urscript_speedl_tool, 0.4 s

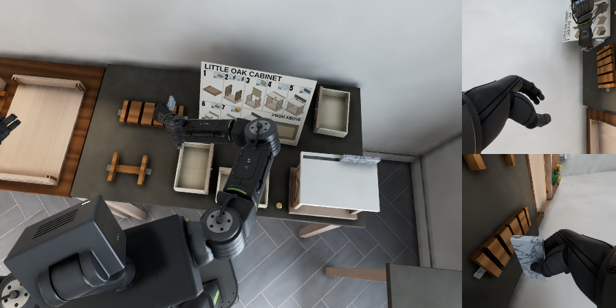R -233 1061 544, 15 71 69, -97 -1 23, 6, tips 11 30 105, 21 47 107, 5 49 105, -8 33 50, -18 33 45. L -602 779 355, -20 71 67, -73 35 -59, 28, tips 13 -19 105, 20 -60 106, 5 -59 105, -8 -34 55, -18 -33 50. Base. Camera 2087, 1 94 33, 100 -1 0

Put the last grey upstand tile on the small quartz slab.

speedl(in_tool([-0.017, -0.030, -0.051, 0.07, -0.01, 0.05]), a=5) # right
rq_move(255) # right
set_thumb([0.002, 0.000, 0.000]) # right
set_index([0.000, 0.000, 0.000]) # right
set_middle([0.000, 0.000, 0.000]) # right
set_ring([0.000, 0.002, -0.004]) # right
set_little([-0.001, 0.002, -0.004]) # right
speedl(in_tool([0.000, 0.000, 0.000, 0.00, 0.00, 0.00]), a=5) # left
rq_move(170) # left
set_thumb([0.000, 0.000, 0.000]) # left
set_index([0.000, 0.000, 0.000]) # left
set_middle([0.000, 0.000, 0.000]) # left
set_ring([0.000, 0.000, 0.000]) # left
set_little([0.000, 0.000, 0.000]) # left
set_base([0.000, 0.000, 0.000])
